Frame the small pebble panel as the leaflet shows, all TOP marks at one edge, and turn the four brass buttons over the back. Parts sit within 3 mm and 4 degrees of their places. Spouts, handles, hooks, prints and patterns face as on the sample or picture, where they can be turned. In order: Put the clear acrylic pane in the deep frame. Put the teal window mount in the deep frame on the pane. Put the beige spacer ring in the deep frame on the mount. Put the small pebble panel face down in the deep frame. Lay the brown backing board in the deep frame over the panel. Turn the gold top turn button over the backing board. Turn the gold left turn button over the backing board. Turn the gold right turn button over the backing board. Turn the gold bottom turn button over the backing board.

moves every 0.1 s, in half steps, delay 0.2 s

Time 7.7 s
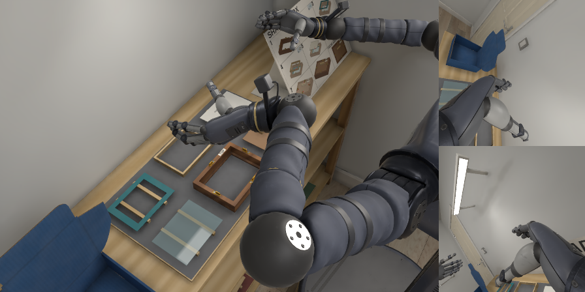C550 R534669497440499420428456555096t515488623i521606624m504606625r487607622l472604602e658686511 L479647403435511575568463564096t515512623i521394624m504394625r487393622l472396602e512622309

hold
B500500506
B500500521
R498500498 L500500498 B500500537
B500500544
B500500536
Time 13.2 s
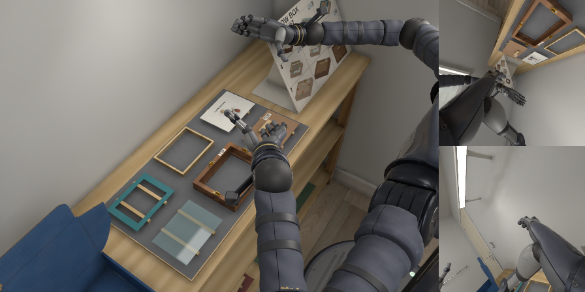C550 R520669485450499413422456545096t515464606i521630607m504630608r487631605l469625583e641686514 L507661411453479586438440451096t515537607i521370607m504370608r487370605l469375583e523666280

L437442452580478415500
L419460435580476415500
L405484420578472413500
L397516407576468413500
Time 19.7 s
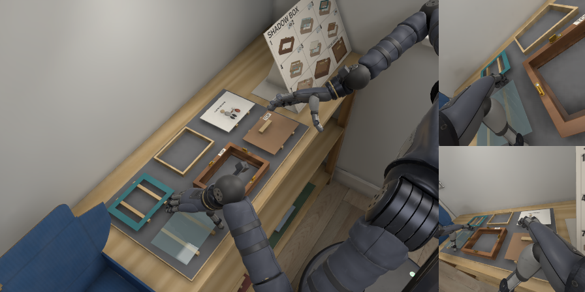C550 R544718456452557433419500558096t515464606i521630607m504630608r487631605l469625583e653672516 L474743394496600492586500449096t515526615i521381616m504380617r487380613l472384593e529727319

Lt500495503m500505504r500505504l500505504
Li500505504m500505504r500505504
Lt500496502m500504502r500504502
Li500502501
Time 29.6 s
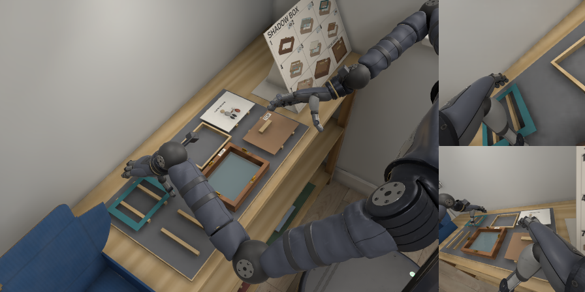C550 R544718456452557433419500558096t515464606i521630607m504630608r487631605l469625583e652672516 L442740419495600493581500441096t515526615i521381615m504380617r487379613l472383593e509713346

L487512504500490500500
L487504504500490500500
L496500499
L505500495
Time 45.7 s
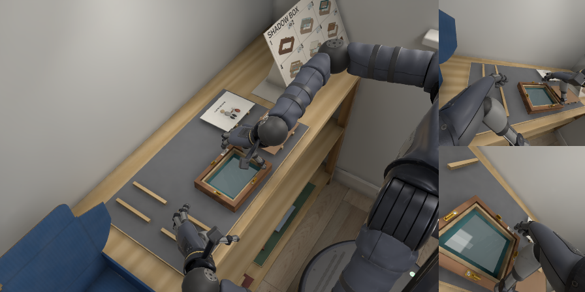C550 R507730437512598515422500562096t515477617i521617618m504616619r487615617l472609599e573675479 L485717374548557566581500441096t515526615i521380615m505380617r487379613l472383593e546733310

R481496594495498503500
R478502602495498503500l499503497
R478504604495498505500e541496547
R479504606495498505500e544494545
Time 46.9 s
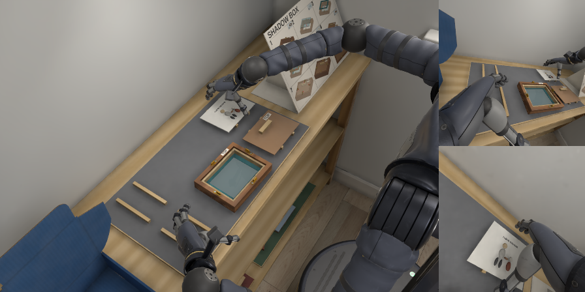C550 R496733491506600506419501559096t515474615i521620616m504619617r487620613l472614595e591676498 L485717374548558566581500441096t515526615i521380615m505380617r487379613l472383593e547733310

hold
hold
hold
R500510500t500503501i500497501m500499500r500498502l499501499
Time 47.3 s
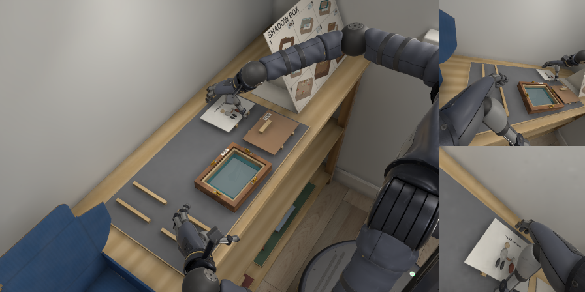C550 R496737492505600506419500559096t515474615i521620616m504619617r487620613l472614595e591678498 L485717374548557566581500441096t515526615i521380615m505380617r487379613l472383593e547733310

R500522500t500507503i500495503m500498501
R500526500t500502501i500497501m500499500r500498501
R500522500t500504502i500497502m500499501
R500514498t500498499i500501499
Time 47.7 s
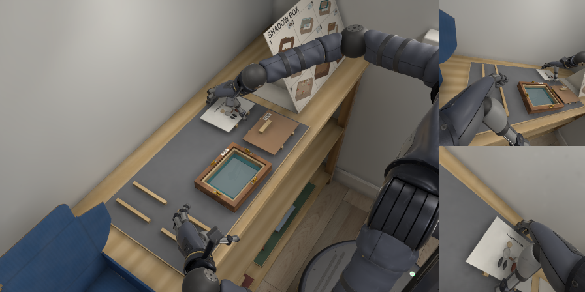C550 R496741492505600506419500559096t515478617i521616618m504618618r487619615l472613596e591680497 L485717374548557566581500441096t515526615i521380615m505380617r487379613l472383593e547733310

Ri500502499
hold
hold
Rt500504503i500498502m500498502r500496503l500498501
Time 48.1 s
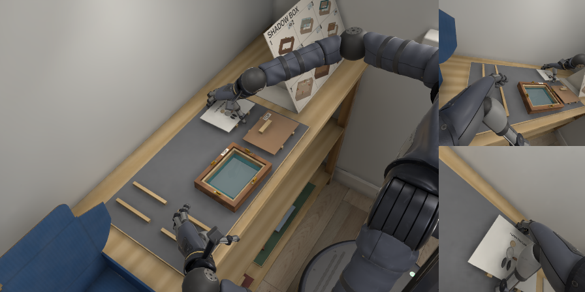C550 R496743492505600506419500559096t515477617i521617617m504618618r487618614l472613596e590681497 L485717374548557566581500441096t515526615i521380615m505380617r487379613l472383593e547733310

Rt500504502i500498501m500499501
Rt500500501i500497502m500497502r500498502
Rt500501500m500499500r500498501
Rt500503501i500497501m500498500
Rt500507502i500496502m500498501
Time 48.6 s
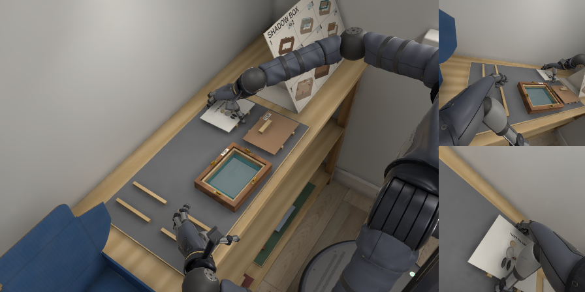C550 R496743492505600506419500559096t515479618i521615619m504616620r487615617l473608600e590681497 L485717374548557566581500441096t515526615i521380615m505380617r487379613l472383593e547733310

Ri500496502m500498501r500496503l499499500
Ri500496502m500498501r500495503l499499501
Rt500504501i500495502m500498501l499499501
Ri500495502r500498501
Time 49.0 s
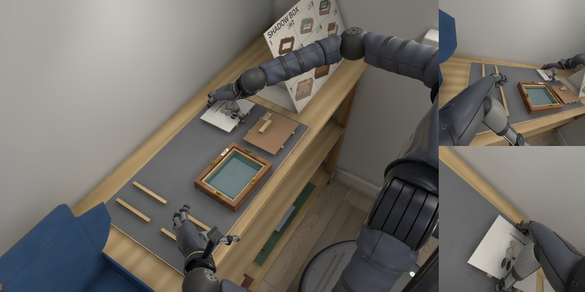C550 R496743492505600506419500559096t515482619i521614620m504614621r487613619l473606601e591681497 L485717374548557566581500441096t515526615i521380615m505380617r487379613l472383593e547733310

hold
hold
R500488500r500497501
R500472500t499504501
R501450496497500504500e504472511
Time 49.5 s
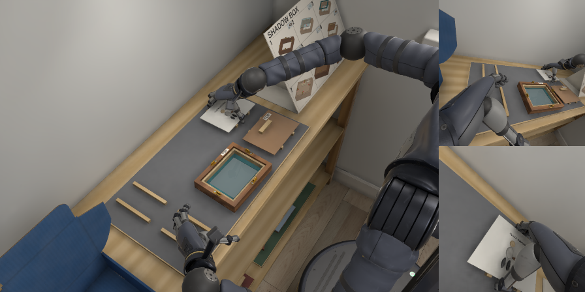C550 R496743492505600506419500559096t515483619i521613620m504612621r487613619l472606601e591681497 L485717374548557566581500441096t515526615i521380615m505380617r487379613l472383593e547733310

R500438488493500507500
R502438474484500512500
R504446462477500517500
R501458456473500520500
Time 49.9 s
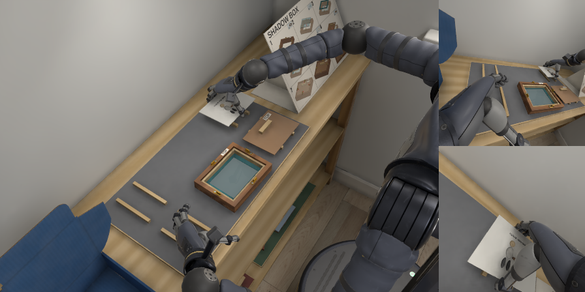C550 R496733491502600504419499559096t515483620i521613620m504612621r487612619l472606601e592676499 L485717374548557566581500441096t515526615i521380615m505380617r487379613l472383593e547732310

R501472454471500520500
R501478454471502520500
R502480452470502522500e524516512
R502480452472500522500t498504501i500494502m500499500r501498500
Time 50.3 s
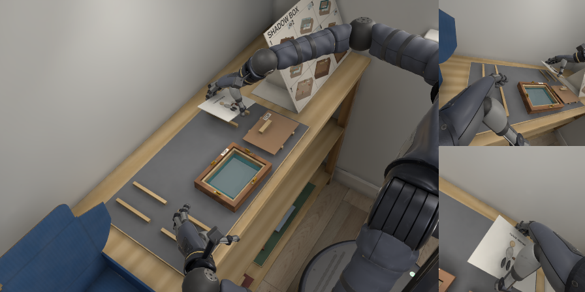C550 R495724479487598482420500559096t515483620i521613620m504613621r487612619l472606601e598678503 L485717374548557566581500441096t515526615i521380615m505380617r487379613l472383593e547733310

R503480452472500522500 L500498502
R503480452470500522500 L500492510502500498500
R502480452470500522500i500495502r500499500 L501486522507502495500
R502482452472502522500 L500476538511502492500
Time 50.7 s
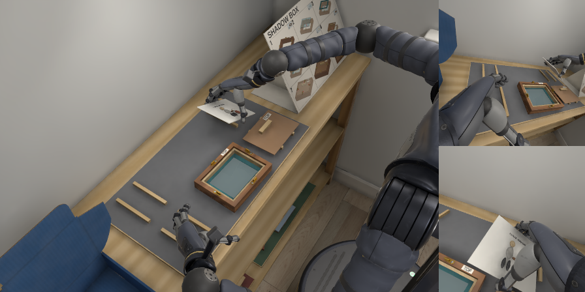C550 R495719468471588463420499560096t515483620i521613620m504612621r488613619l472606601e604683505 L485717374548557566581500441096t515526615i521380615m505380617r487379613l472383593e546733310

R502482452472502522500 L500466551516502488500
R502482452470500522500 L502458563518502487500
R500482451470500522500e513538492 L501452571521502485500
R500482451470500522500 L502450575521502483500
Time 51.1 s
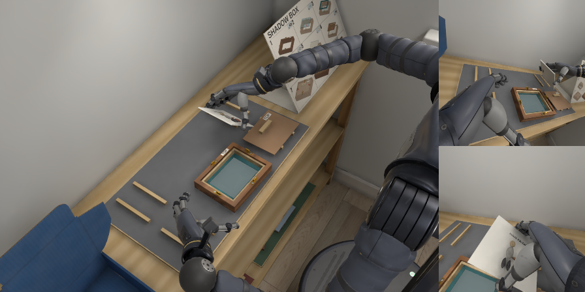C550 R495714457457572446421499561096t514483620i521613620m504613621r487613618l472606601e607692504 L485711383553547571580500440096t515526615i521380615m505380617r487379613l472383593e542733316

R502482450472500522500 L500448575523502483500
R502482450472502522500 L500448575523502483500
R500484449470502522500t500503501m500498501r500499500 L502450575523500483500
R500484449470500522500 L506456576521500483500e493506568
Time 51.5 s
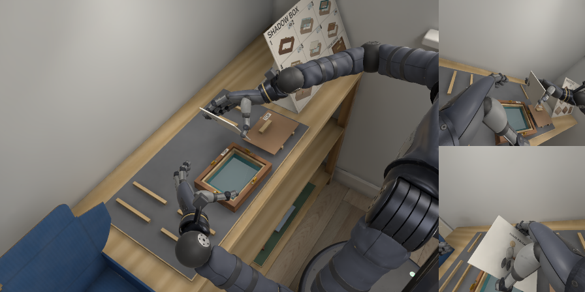C550 R495709445447551432421499561096t514483620i521613620m504613621r487613618l472606601e609703500 L486699400559528576579500438096t515526615i521380615m505380617r487379613l472383593e536734328

R500484449472500522500 L511462573518502487500
R500484449473500520500t501503501r501500500 L518474564511500492500
R500484451473502520500 L524486552507500495500
R500486460477502517500 L524496538
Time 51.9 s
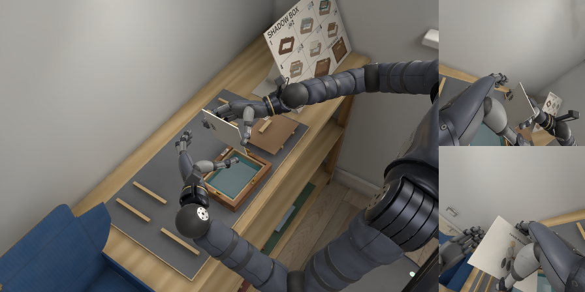C550 R494705435441529425421499562096t514483620i521613620m504612622r487613618l472606601e611713493 L487690414562512577578500437096t515526615i521380615m505380617r487379613l472383593e535735339

R500492472484500512500 L518500525
R500496486 L510502512
R501498496498500502500
hold
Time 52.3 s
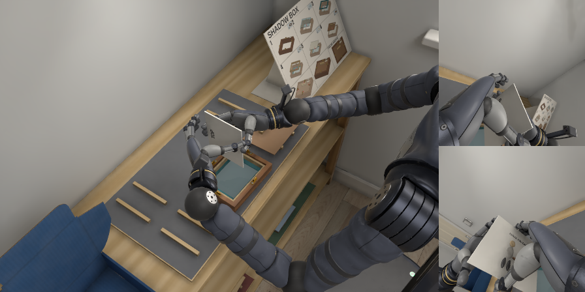C550 R494702426438508422422500562096t515483620i521613620m504612622r488614618l472606601e611725480 L492688424563508578578500437096t515526615i521380615m505380617r487379613l472383593e537737344

hold
L507500507502500498500t500497501i500501501m499502501r500502502l500501502
L514502516505500497500t500494503i500503502m499503501
L515502519505500497500t500498501i500501501m500502501
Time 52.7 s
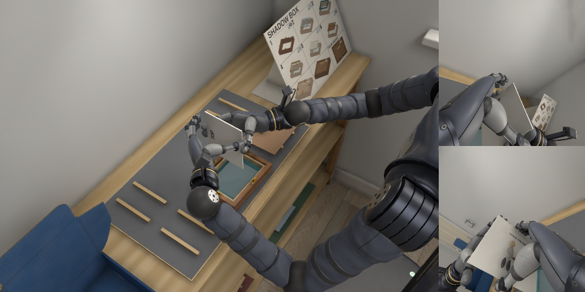C550 R494701426438508422422500562096t515483620i521613620m504612622r488614618l472606601e611725480 L493688424562508578578500437096t515526615i521380615m505380617r487380613l472383593e538737344

L512502516t500496502i500503501m500502501r500501500
L507500509t500502499i500501500m501500500
L504500503500500498500m500499500
Li500499500m500499500
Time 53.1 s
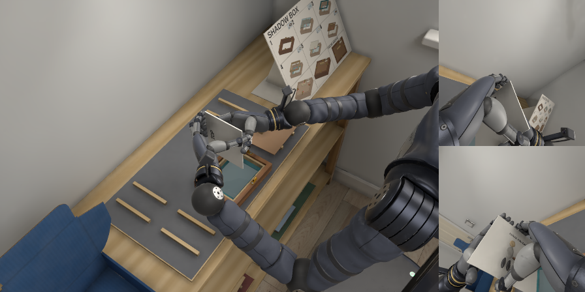C550 R494701426438508422422500562096t515483620i521613620m504612622r488614618l472606601e611725480 L495689428563505578578500437096t515521618i521383617m504383619r487382615l472386595e540738346

hold
Lt500499501i500502502m500505503r500503503l500503502
Lt500496502i500501500m500502500r500504503
Lt500495502i500503501m500502500
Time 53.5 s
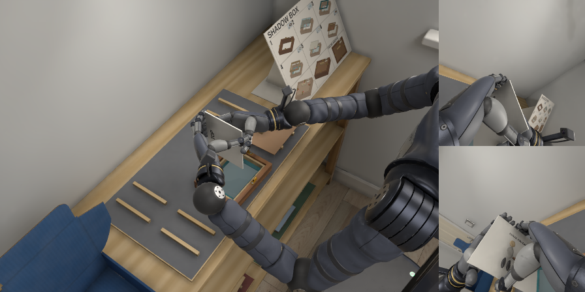C550 R494701426438508422422500562096t515483620i521613620m504612622r488614618l472606601e611725480 L496689428563504578578500437096t515523617i521383617m504382619r487382615l472387596e540738346

Lt500493503i500503501m500501500r500505502l499501501
R500500500
Lr500501500
Li500503501m500501500r500501500
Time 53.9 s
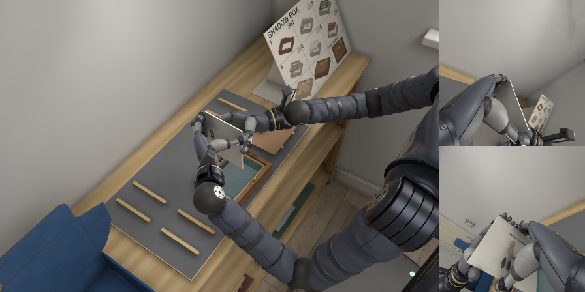C550 R494701426438508422422500562096t515483620i521613620m504612622r488614618l472606601e612725480 L496689428563504578578500437096t515518619i521385618m504385620r487386618l472392600e540738346

Lt501497501
Li500504502m500502501r500501500l500501501
hold
Lt500497501
Rt499502500i500496502m500499500r499499500
Rt500501500i500499501m500499500r500499500 Lt500496501i500504502m500501501l500501501
R502500502t500499500i500501500m500501500r500501499l500501499
Rt500498499i500502498m500503498r500503498l500502498
R503500505t500497498i500503497m500504497r500504497l500504497e503496509 Li500505502m500502500
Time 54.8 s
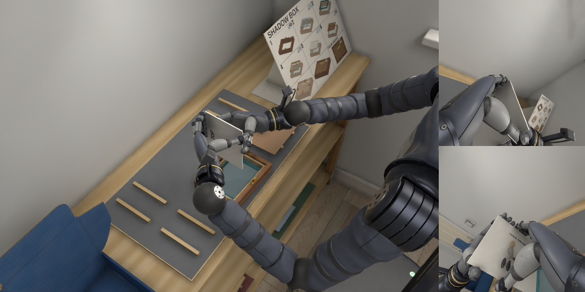C550 R494701426438508422422500562096t515482619i521614620m504612622r488613618l472606601e612725480 L496689428563504578578500437096t515516620i521385619m504387621r487386617l472393601e540738346

R510498512t504496498i500504497m500504497r500505497l499507495e510492516
R519496521t499497498i500502499m500503498e519492521 L500500500500500502500
R529498533t497497499m500503499l499509493e532488531 L503504496495500507500
R540500541502500498500t497498499m500502499l500507494e544482543 L505512491490500513500
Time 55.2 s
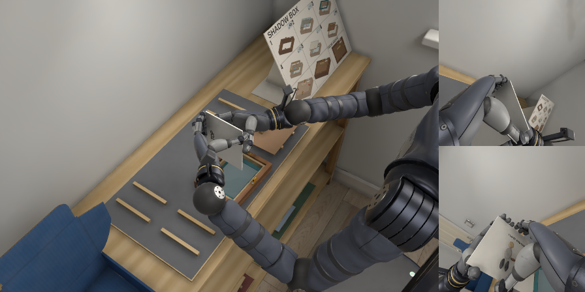C550 R495701428438508422422500562096t517478618i521618617m504616619r488618614l472608600e614724483 L496689428563504578578500437096t515516620i521385619m504388621r487386617l472394601e540738346

R558506545509498493500t500498499i500501500l500506495 L509518483487498518500
R572516546516498488500 L511524480482498522500
R580522543521498485500 L512528478482498524500
R583526541523496483500 L511530480482498524500
